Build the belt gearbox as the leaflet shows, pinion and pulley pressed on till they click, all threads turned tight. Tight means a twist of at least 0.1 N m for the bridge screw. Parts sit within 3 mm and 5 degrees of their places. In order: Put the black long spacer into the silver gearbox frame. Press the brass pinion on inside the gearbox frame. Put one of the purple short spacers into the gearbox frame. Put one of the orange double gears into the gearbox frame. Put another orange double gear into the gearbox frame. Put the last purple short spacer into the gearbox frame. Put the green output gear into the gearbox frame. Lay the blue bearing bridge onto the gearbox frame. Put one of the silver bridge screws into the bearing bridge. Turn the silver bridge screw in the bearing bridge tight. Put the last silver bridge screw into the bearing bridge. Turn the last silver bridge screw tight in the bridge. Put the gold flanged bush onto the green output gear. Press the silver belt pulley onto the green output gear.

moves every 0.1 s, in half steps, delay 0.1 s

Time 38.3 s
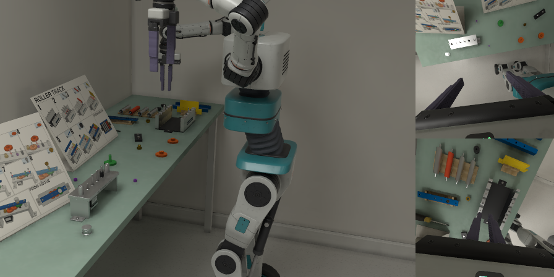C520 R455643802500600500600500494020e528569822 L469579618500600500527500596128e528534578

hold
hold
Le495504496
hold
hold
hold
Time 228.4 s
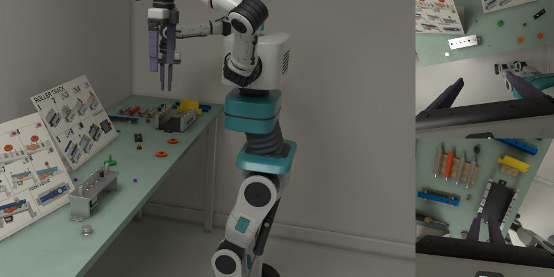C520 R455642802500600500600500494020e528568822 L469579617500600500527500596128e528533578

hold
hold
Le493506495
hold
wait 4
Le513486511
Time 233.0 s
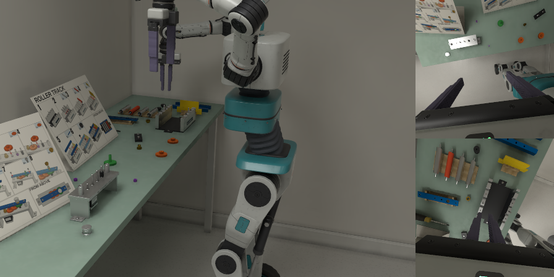C520 R455642802500600500600500494020e527568822 L468579617500600500527500596128e529532579

hold
hold
hold
hold
hold
Le492508493
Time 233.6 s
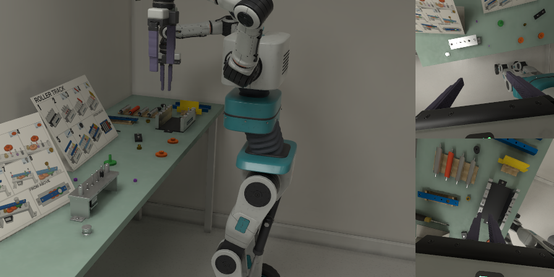C520 R455642802500600500600500494020e527568822 L469579618500600500527500596128e532529581

hold
hold
hold
hold
hold
Le496506494
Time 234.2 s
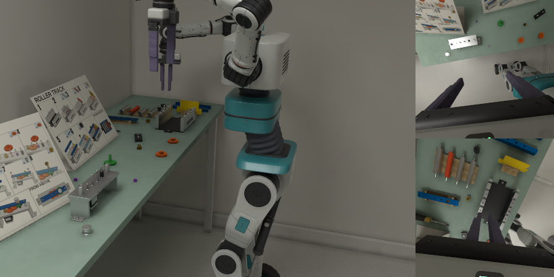C520 R455642802500600500600500494020e528568822 L468579618500600500527500596128e531530580

hold
hold
hold
Le494508493
hold
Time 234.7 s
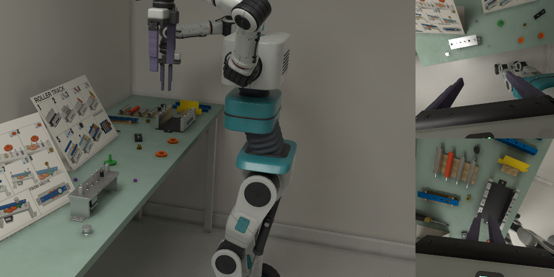C520 R455642802500600500600500494020e527568822 L469579618500600500527500596128e530531580

hold
hold
hold
Le493506495
hold
hold
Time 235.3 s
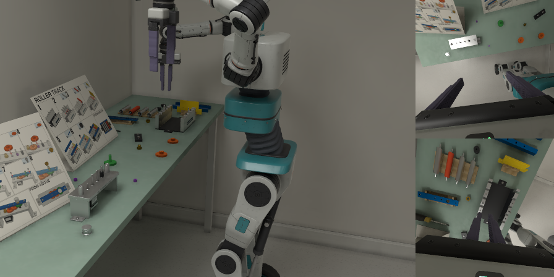C520 R455642802500600500600500494020e528568822 L468579618500600500527500596128e529533579

hold
Le495504496
hold
hold
Le493506495
hold
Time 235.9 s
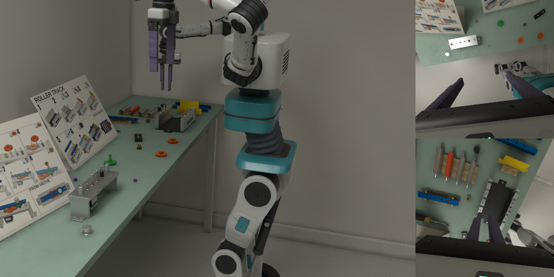C520 R455642802500600500600500494020e527568822 L468579617500600500527500596128e528533578

hold
hold
hold
hold
Le511488511
Le523472524
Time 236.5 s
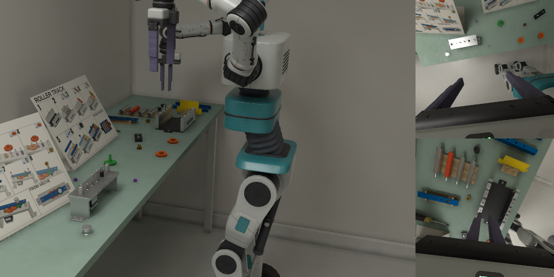C520 R455642802500600500600500494020e527568822 L468579618500600500527500596128e528534577

Le525472525
hold
hold
hold
hold
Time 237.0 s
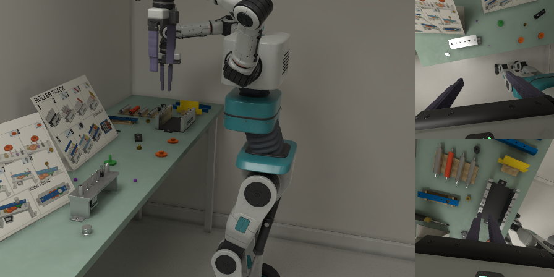C520 R455642802500600500600500494020e528568822 L468579617500600500527500596128e532530581

hold
hold
Le496506494
hold
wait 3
Le494508493
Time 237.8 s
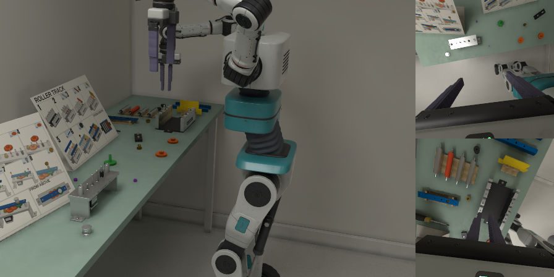C520 R455642802500600500600500494020e527568822 L469579618500600500527500596128e531530580

hold
hold
hold
hold
Le495504496
hold
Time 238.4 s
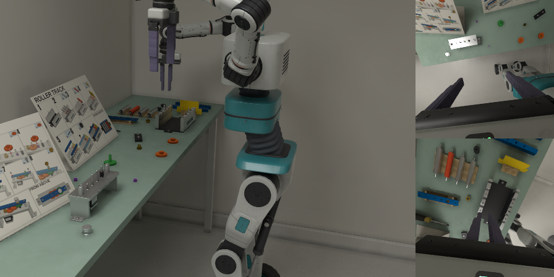C520 R455642802500600500600500494020e528568822 L469579618500600500527500596128e530531580

hold
Le495506496
hold
hold
hold
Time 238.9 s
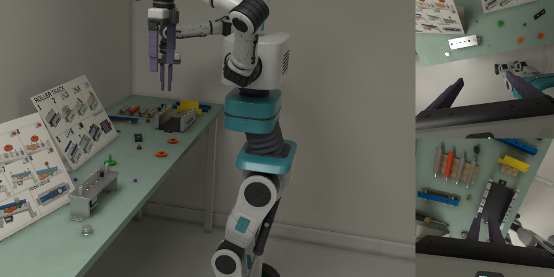C520 R455642802500600500600500494020e528568822 L468579617500600500527500596128e529533578

hold
hold
Le493506495
hold
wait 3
Le495506496
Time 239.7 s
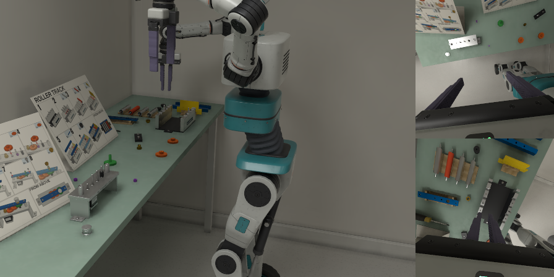C520 R455642802500600500600500494020e527568822 L469579618500600500527500596128e528534578

hold
hold
hold
hold
Le516482515
Le527468525
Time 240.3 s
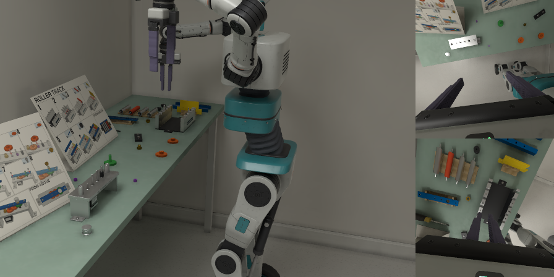C520 R455642802500600500600500494020e528568822 L468579618500600500527500596128e528534577

Le524474522
hold
hold
hold
hold
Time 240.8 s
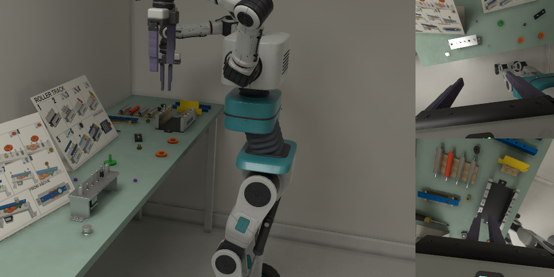C520 R455642802500600500600500494020e528568822 L468579617500600500527500596128e532529581

hold
Le494508493
hold
hold
hold
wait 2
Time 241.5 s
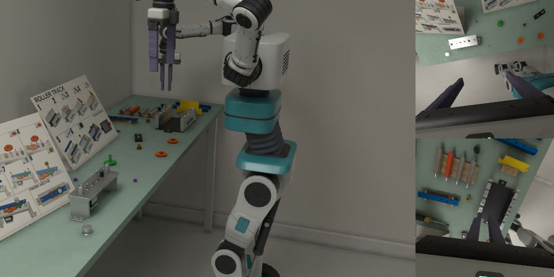C520 R455642802500600500600500494020e527568822 L469579618500600500527500596128e531530581

Le492508493
hold
hold
hold
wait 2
Le492508493
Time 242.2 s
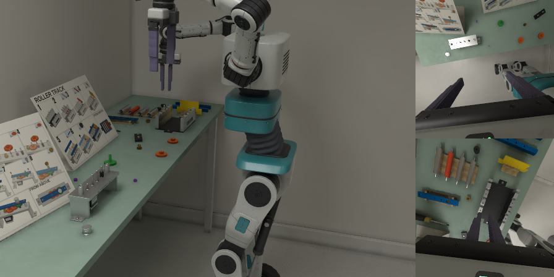C520 R455642802500600500600500494020e528568822 L469579618500600500527500596128e530531580

hold
hold
hold
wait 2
Le494508493
hold
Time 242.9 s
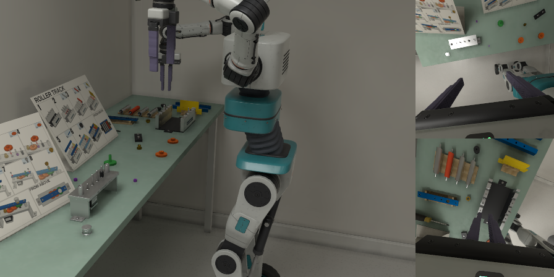C520 R455642802500600500600500494020e527568822 L468579618500600500527500596128e529532579

hold
hold
hold
hold
Le493506495
hold
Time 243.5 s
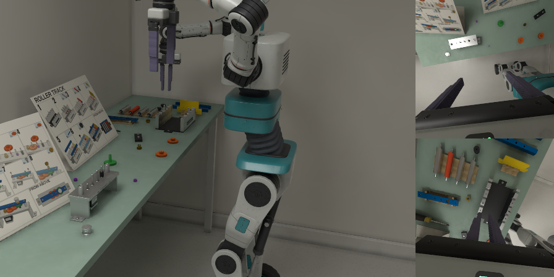C520 R455642802500600500600500494020e528568822 L469579618500600500527500596128e528533578

hold
hold
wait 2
Le514484514
Le527470525
Le523472524
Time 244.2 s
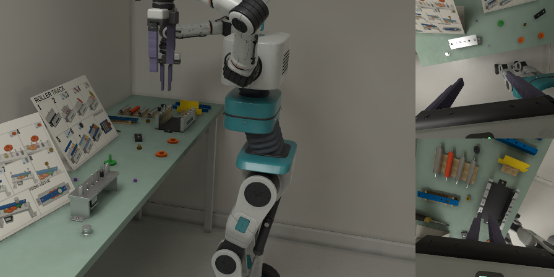C520 R455643802500600500600500494020e527568822 L468579617500600500527500596128e529533578

hold
hold
hold
hold
Le496506494
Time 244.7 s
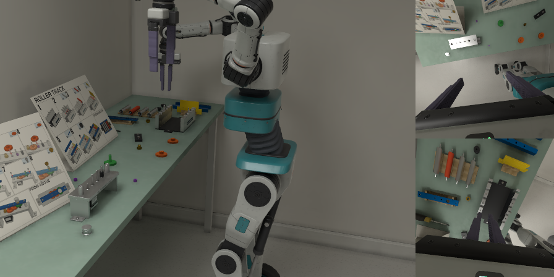C520 R455642802500600500600500494020e527568822 L468579617500600500527500596128e532529581

hold
hold
hold
Le494508493
hold
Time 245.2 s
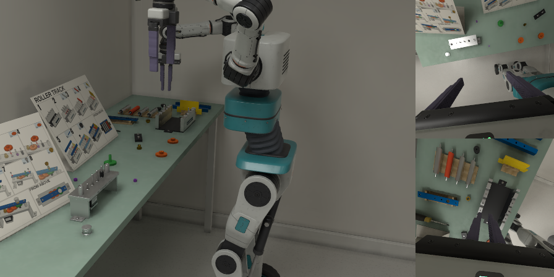C520 R455642802500600500600500494020e527568822 L469579618500600500527500596128e531530581

hold
hold
hold
Le494506493
hold
Le493508495
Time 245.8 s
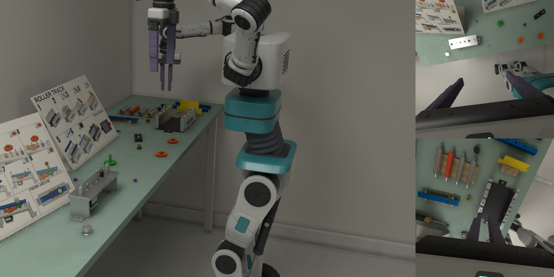C520 R455642802500600500600500494020e527568822 L469578618500600500527500596128e530532579

hold
hold
hold
hold
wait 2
Le494506493
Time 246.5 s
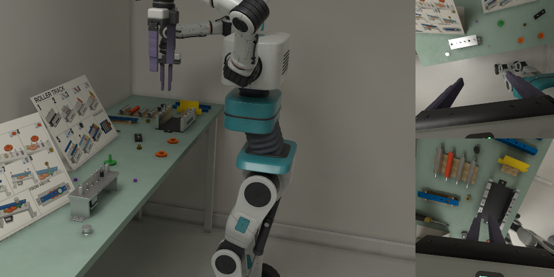C520 R455642802500600500600500494020e528568822 L468579618500600500527500596128e529533579

hold
hold
hold
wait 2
Le495506496
hold
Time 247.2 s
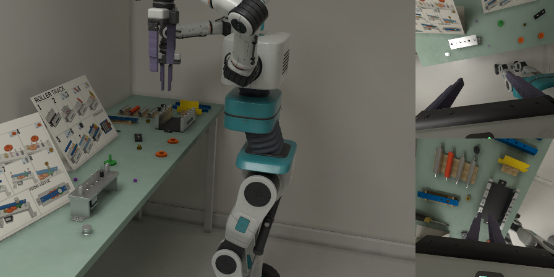C520 R455642802500600500600500494020e527568822 L469579618500600500527500596128e528533578

hold
hold
hold
Le513486511
Le525470525
Le525472525
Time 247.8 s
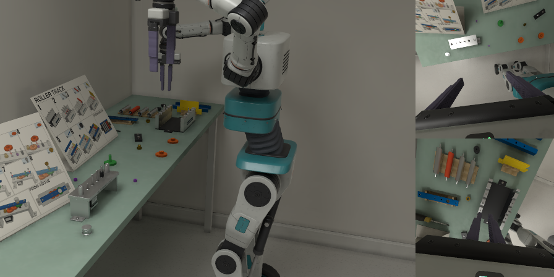C520 R455642802500600500600500494020e527568822 L468579617500600500527500596128e529533578

hold
hold
hold
hold
hold
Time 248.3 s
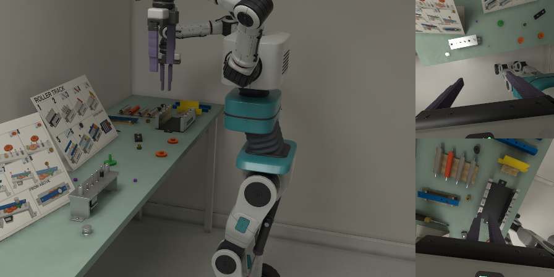C520 R455642802500600500600500494020e527568822 L469579618500600500527500596128e532529581

hold
hold
Le492508493
hold
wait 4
Le496506494
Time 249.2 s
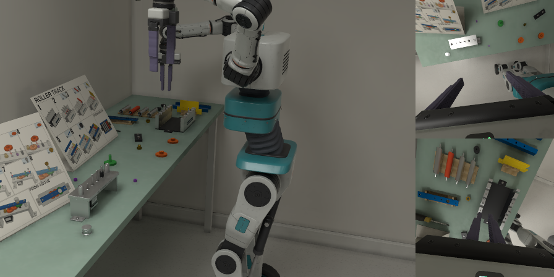C520 R455642802500600500600500494020e527568822 L469579618500600500527500596128e531530580

hold
hold
hold
Le494508493
hold
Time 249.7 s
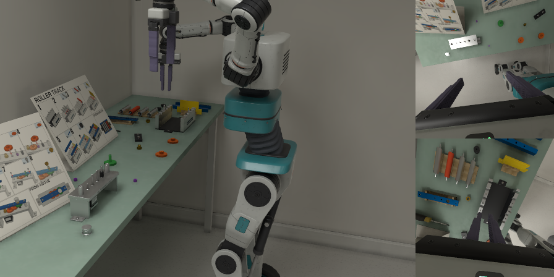C520 R455642802500600500600500494020e527568822 L469579618500600500527500596128e530531580

hold
hold
hold
Le493506495
hold
hold
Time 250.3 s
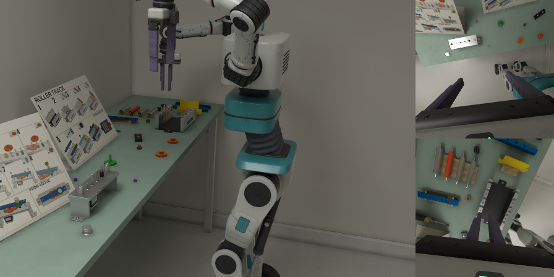C520 R455642802500600500600500494020e527568822 L469578618500600500527500596128e529533578

hold
Le495506496
hold
hold
Le495504496
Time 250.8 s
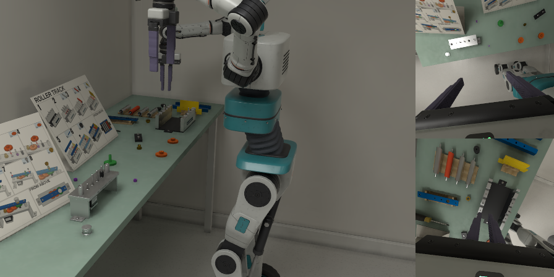C520 R455642802500600500600500494020e528568822 L468579617500600500527500596128e528534578

hold
hold
hold
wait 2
Le513486511
Le525472525
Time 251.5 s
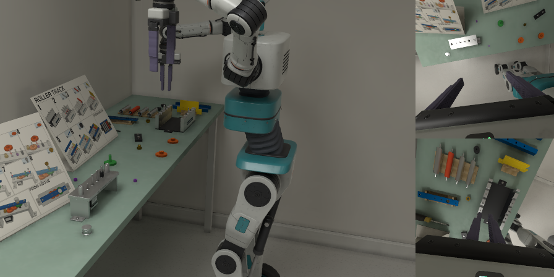C520 R455642802500600500600500494020e527568822 L468579618500600500527500596128e528534577

Le525472525
hold
hold
hold
hold
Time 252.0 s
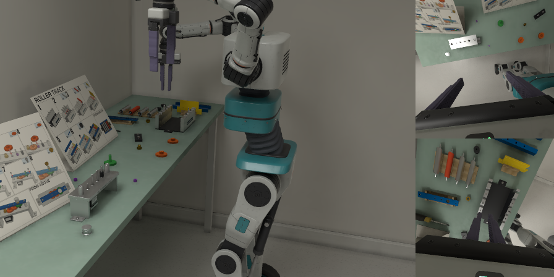C520 R455642802500600500600500494020e528568822 L469579618500600500527500596128e532529581

hold
Le494506493
hold
hold
hold
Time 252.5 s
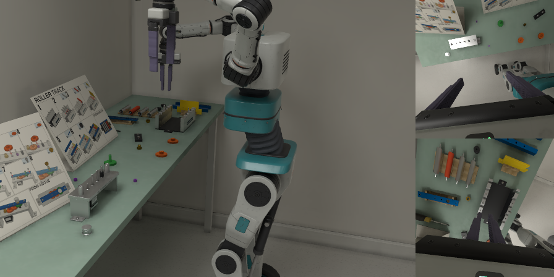C520 R455642802500600500600500494020e527568822 L468579618500600500527500596128e531530580

hold
hold
Le493506495
hold
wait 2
Le494508493
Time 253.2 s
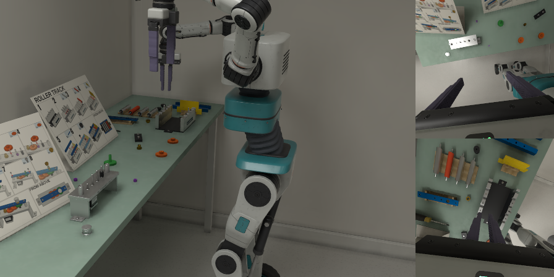C520 R455642802500600500600500494020e527568822 L469579617500600500527500596128e530531580

hold
hold
hold
hold
Le493506495
hold
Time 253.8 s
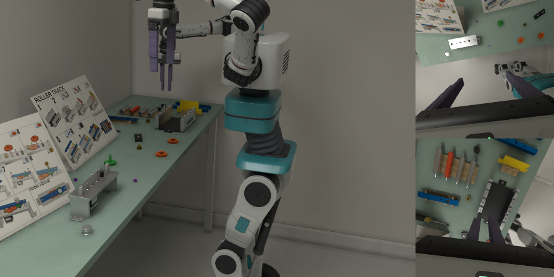C520 R455642802500600500600500494020e528568822 L469579618500600500527500596128e530532579

hold
Le495506496
hold
hold
hold
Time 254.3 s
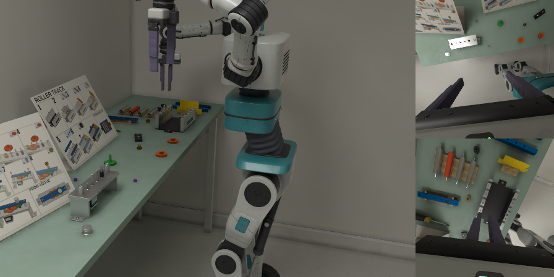C520 R455642802500600500600500494020e528568822 L469579618500600500527500596128e528534578

hold
hold
Le495506496
hold
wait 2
Le507492505
